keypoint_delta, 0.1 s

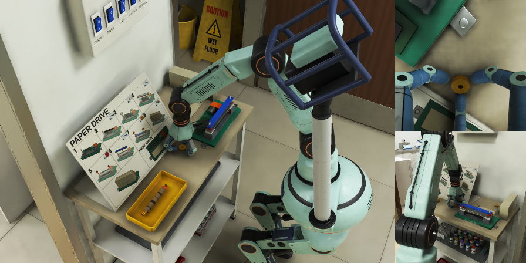R -62 1269 1118, 0 100 0, -29 1 -96, 39, tips 0 -27 132, 24 14 132, -24 14 132. Base. Camera 1272, 0 72 69, 100 0 0

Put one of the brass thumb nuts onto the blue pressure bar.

R501500501497500490503500506t500506500i495497500m505497500
